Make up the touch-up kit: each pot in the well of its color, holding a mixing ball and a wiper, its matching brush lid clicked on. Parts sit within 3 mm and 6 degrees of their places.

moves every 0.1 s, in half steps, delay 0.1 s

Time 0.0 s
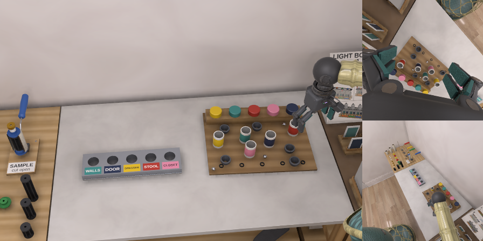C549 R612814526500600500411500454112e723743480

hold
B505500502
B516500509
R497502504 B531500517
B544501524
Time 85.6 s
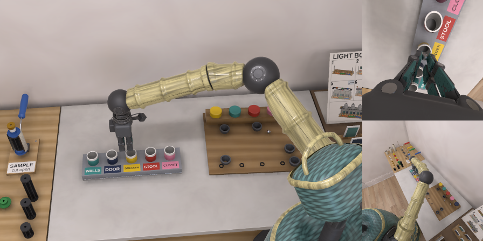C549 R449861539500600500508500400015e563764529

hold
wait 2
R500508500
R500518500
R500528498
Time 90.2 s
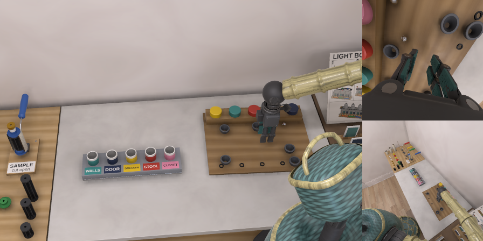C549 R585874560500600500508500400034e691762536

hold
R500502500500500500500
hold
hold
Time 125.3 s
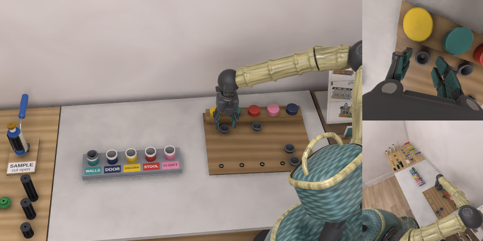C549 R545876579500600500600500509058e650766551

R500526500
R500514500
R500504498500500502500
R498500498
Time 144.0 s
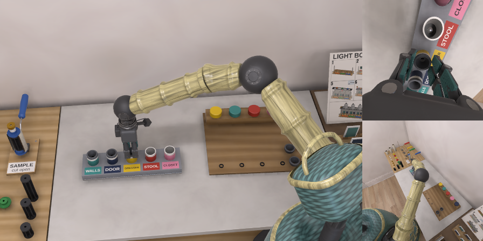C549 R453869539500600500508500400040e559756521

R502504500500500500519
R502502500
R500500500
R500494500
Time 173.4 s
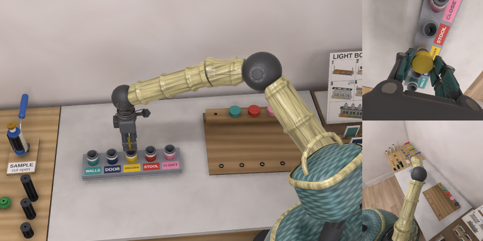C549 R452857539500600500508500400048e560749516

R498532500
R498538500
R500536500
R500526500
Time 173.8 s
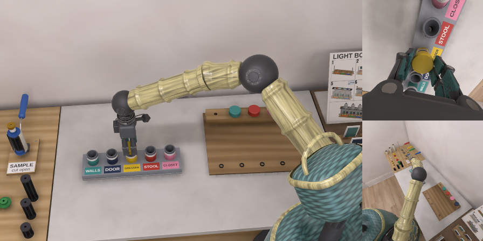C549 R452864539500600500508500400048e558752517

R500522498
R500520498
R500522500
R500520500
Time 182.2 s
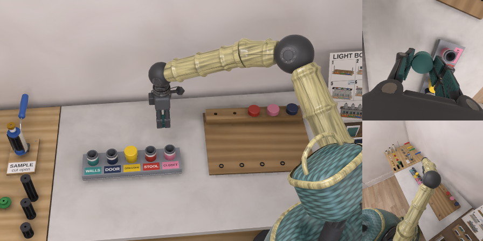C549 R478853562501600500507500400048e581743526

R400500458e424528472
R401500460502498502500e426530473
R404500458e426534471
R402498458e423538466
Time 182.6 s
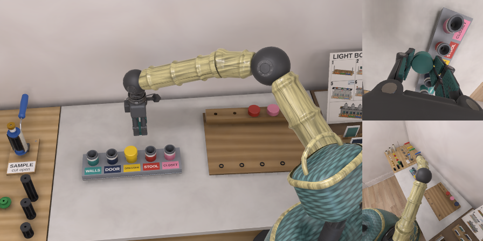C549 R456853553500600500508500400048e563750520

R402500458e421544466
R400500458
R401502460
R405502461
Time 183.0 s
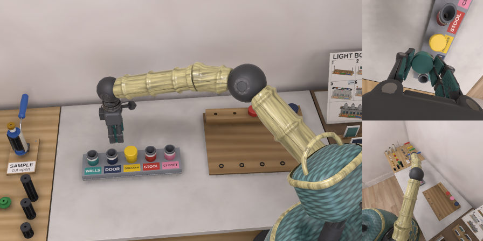C549 R435853544500600500507500400048e546761511

R413504462
R430504469502498500500
R445506476
R464508485
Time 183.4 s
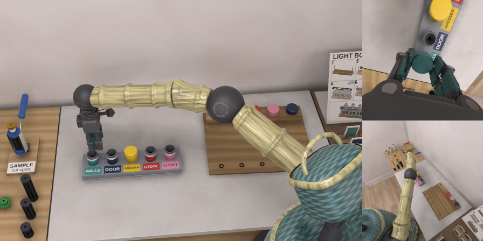C549 R419854537500600500508500400048e532774502

R479508492
hold
R498500500
hold
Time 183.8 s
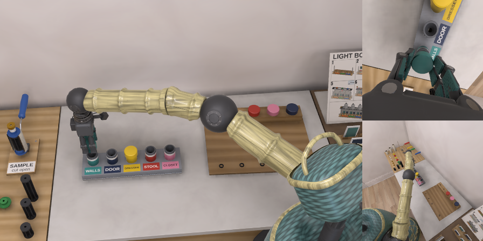C549 R416856536500600500508500400048e529777500

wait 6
R502500500
hold
hold
R500498500
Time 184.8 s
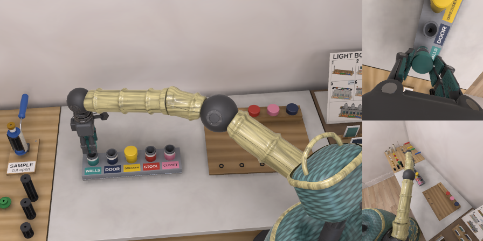C549 R416856536500600500508500400048e530777501

hold
R500500500
R500510500
R500522500
R500534500
R500538500
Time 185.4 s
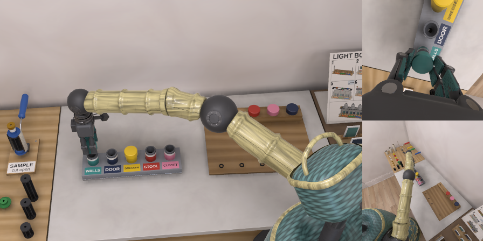C549 R416859536500600500508500400048e529779501

R500534500
R500526500
R500522498
R502522498
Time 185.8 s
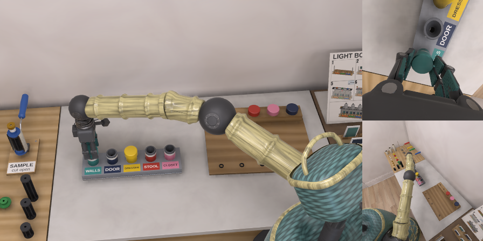C549 R416866536500600500508500400048e528782501

R502522500
R500522500
R500518500
R500522500500500500500
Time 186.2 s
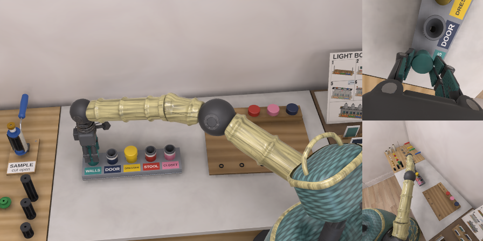C549 R416869536500600500508500400048e528783502

hold
R500522500
hold
hold
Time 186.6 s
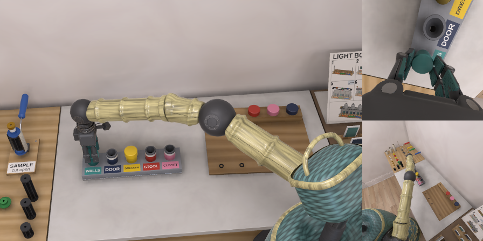C549 R416870536499600500508500400048e528783502

R500510502
R500502502500500498518
R502500502
R502496500
R500492498
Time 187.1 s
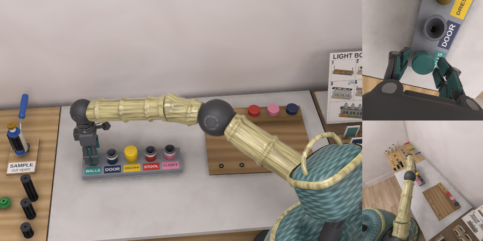C549 R416870536500600500508500400066e528783502

R500492498
R500484500
R506474503
R532470512
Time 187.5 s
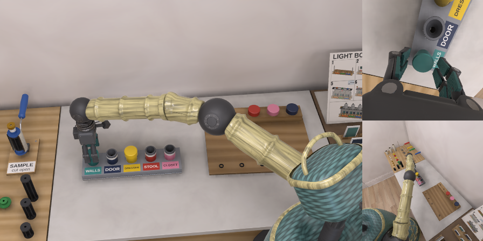C549 R416866536500600500508500400066e529781502

R565472524
R589478534
R601488536e580424551
R603494537500502500500e582434551
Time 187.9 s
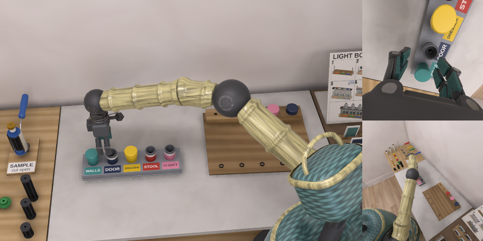C549 R434862543500600500508500400066e543764511

R603498539e580442543
R603498539
R603498539
R603498539
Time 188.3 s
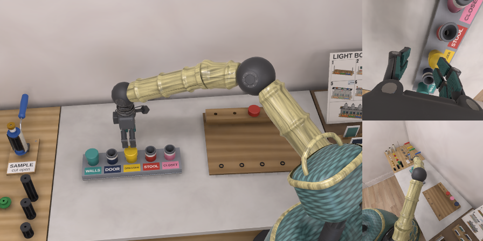C549 R456862551499600501508501400066e561752519

R603500539
R603500539498502498500e580470532
R601498538
R603500539
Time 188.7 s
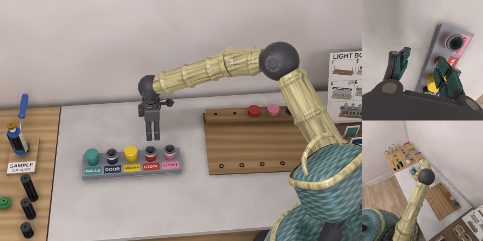C549 R479862560500600500507500400066e578744525

R601498536
R603500537
R603500539e585484523
R603500539
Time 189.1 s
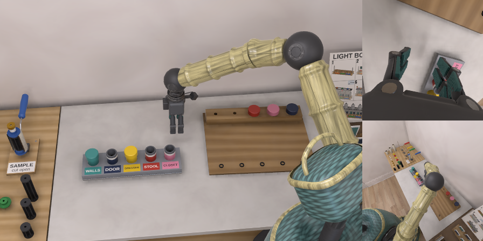C549 R501862568500600500507500400066e596739530

R603498539500502500500
R603498539
R601498538
R601500538e581498512
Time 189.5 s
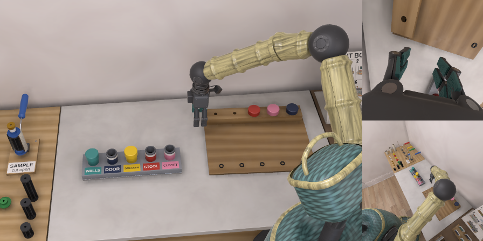C549 R524862577499600501506501400066e614736533

R601500538e585500511
R601500536
R599500536
R601500536
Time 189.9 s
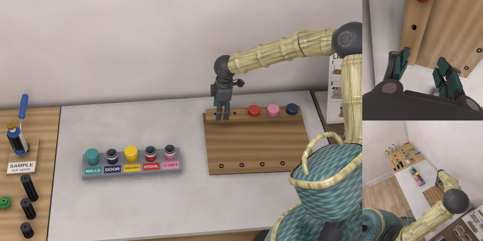C549 R546862586499600500506500400066e633736535

R601500538e581508502
R597502538500502500500e579512504
R591506535e569512500
R574508527e553512499
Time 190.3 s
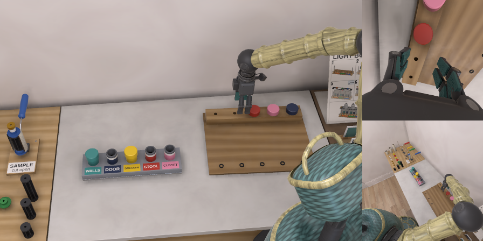C549 R568863594499600500505500400066e650738535

R555508520500500498500e538510501
R536508513
R519508507
hold
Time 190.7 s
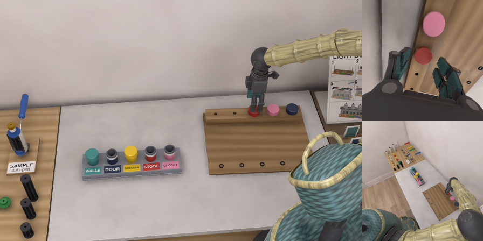C549 R577865597499600500505500400066e657740535

R500502500
hold
hold
hold
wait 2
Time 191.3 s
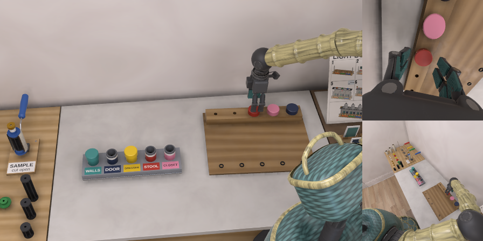C549 R577865597500600500505500400066e656740535

hold
hold
R498498498
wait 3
R498508498
R499520496
R501534496
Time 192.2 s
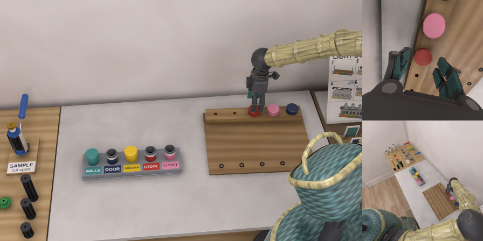C549 R577866597500600500505500400066e656740536

R500538498
R500530498
R498518498500500500474
R498508498
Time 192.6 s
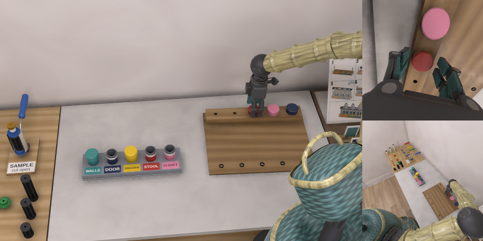C549 R577874597500600500505500400066e653743538

R498502500
hold
hold
hold
R500500500500500500490
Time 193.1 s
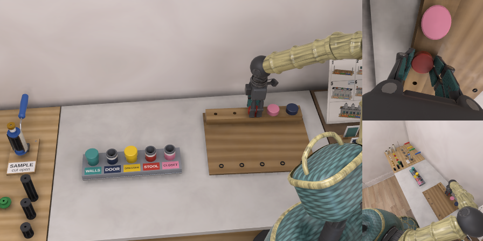C549 R577874597500600500505500400048e653743538

hold
hold
R500488498
R498472498
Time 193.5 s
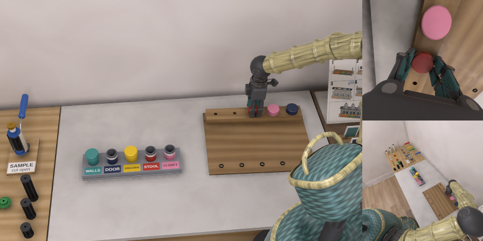C549 R577874597500600500505500400048e654743538

R498444498e519482483
R494422497e523476476
R476422488
R452438473
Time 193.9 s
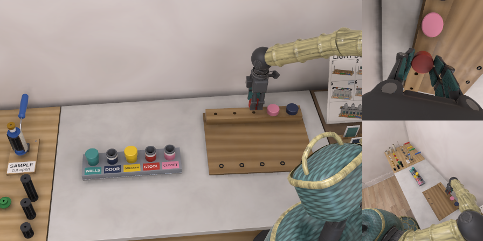C549 R575859596499600500505500400048e657737533

R426466460
R411490454e435484499
R405500451e429488502
R405500451e429490500
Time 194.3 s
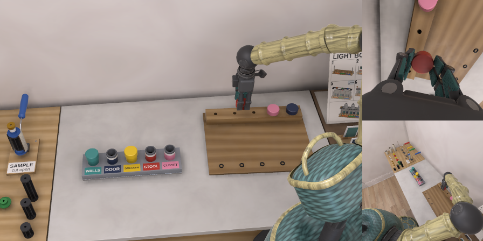C549 R557855586501600500505500400048e643732531

R406498449500498502500
R406500449
R405500451
R405500451500500500500
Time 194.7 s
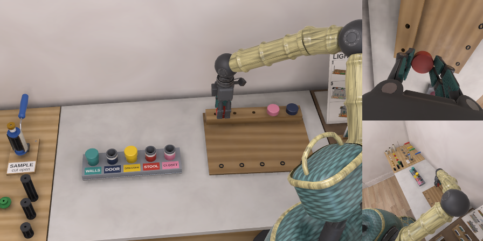C549 R536855575500600500506500400048e626730530

R405500451e424502491
R403498450e428504491
R407498451500498502500
R405498451
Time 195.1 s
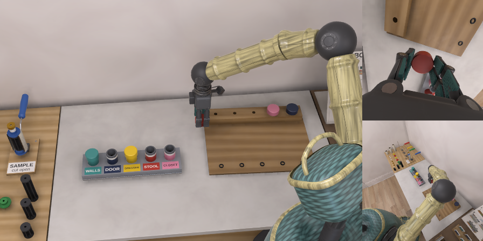C549 R515855564500600500507500400048e609730527

R405500451
R406500449
R407500451500500500500e426514481
R407500451500498500500e428518481
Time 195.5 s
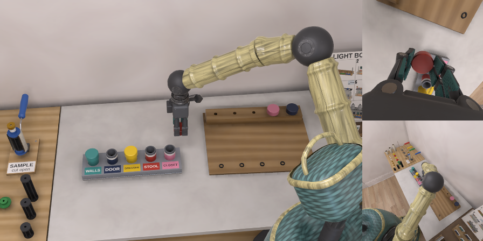C549 R494855553500600500507500400048e591732522

R411500454e431516479
R416500457e435516478
R431500463e446514482
R446502472
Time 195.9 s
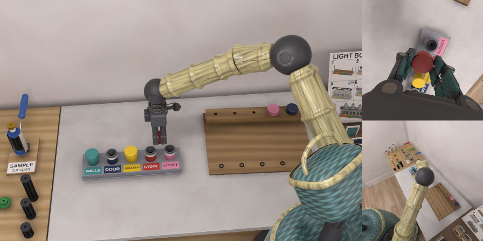C549 R476855544501600500508500400048e577736518

R465502482
R478502488
R491500494
hold
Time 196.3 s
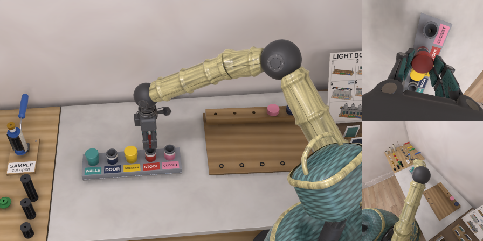C549 R471856540500600500508500400048e573737516

hold
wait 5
R500500500
R498510500
R498522500
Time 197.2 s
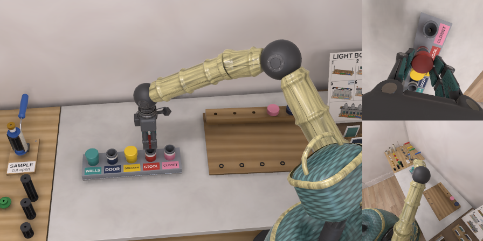C549 R471856541500600500508500400048e572738516

R498534500
R500538498
R500536498
R500528500
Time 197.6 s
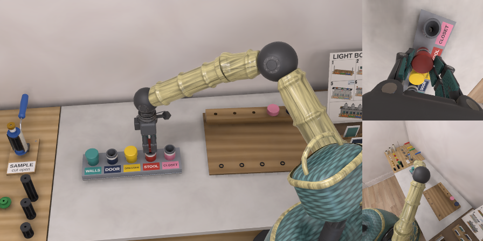C549 R471863541500600500508500400048e570741517

R500522500
R500520500
R500522500
R500522500
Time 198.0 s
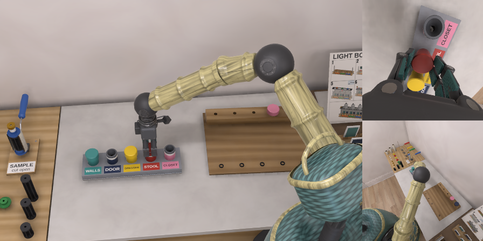C549 R471868540500600500508500400048e568743518

R500520500
R502522500
R502524500
hold
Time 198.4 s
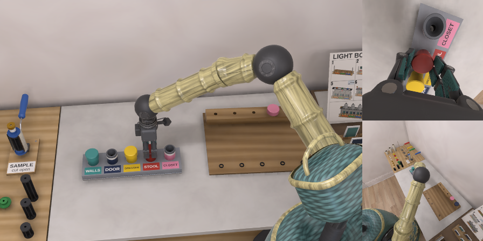C549 R470870540499600500508500400048e568744518

hold
hold
hold
R502512502
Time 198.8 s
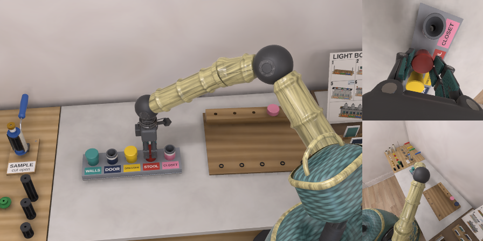C549 R470870540499600500508500400048e568744518

R502502502500500498518
R502500502
R500496500
R498492498
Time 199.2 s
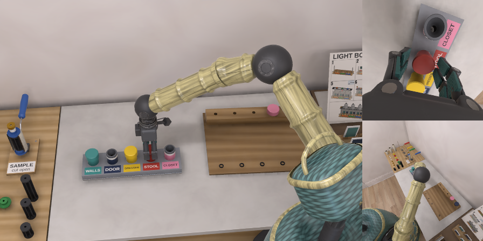C549 R471870541500600500508500400066e568743518

R498492498
R500484500
R506474501
R534468514
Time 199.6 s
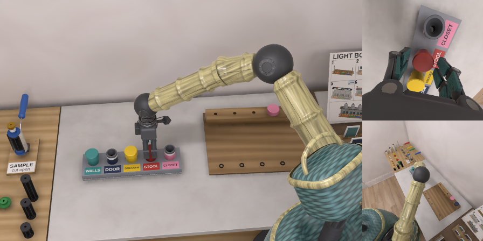C549 R471866541500600500508500400066e569741517

R566472528
R588482540e577472524
R596492543e583478527
R600496544e583480525
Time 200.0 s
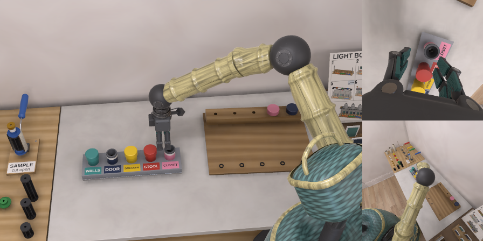C549 R489862549500600500508500400066e584735521

R600498544
R602498545500502500500
R602500545
R602500545
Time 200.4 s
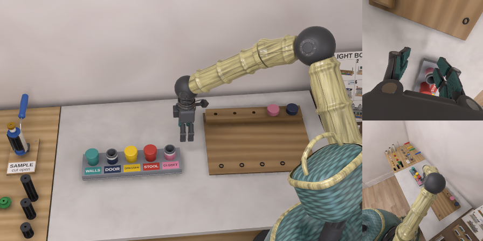C549 R511862559499600500507500400066e602731526

R600500544e582494519
R599498546e584498517
R601500547e583498513
R602500545e582500508
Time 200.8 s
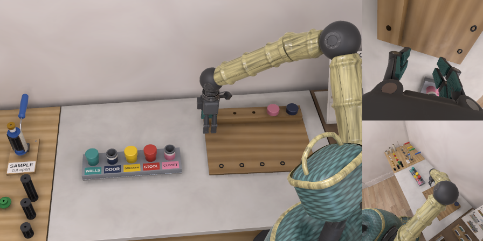C549 R533862569499600500507500400066e621731529

R600498544500502498500e582502507
R600498544
R600500544
R601500547
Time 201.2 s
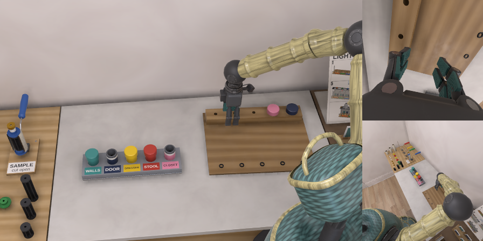C549 R555862579500600500506500400066e639731531

R600500544
R600500544e583514501
R600500544500502500500
R596502543
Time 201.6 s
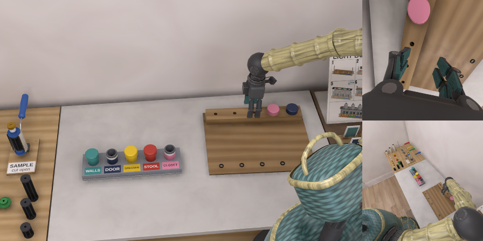C549 R578862589499600500505500400066e658735531

R588504540
R571506533e549518497
R556508526e539516499
R538510517e522510502
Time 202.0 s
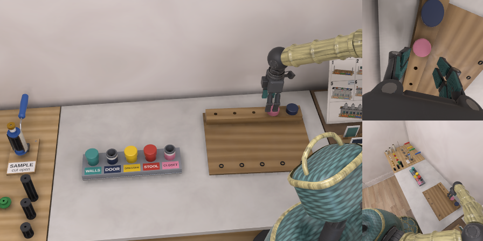C549 R594864597499600500505500400066e670739530

R519508509e508506501
Re500502502
R500500500
hold
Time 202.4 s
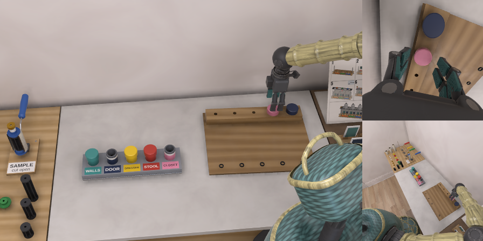C549 R597865598500600500505500400066e671740530

hold
hold
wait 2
R500510498
R500522498
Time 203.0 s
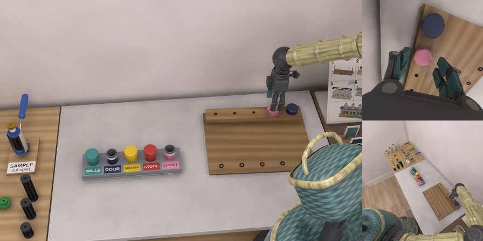C549 R597865598500600500505500400066e671740531

R498532498
R498538498
R500532498
R500520500500500500474
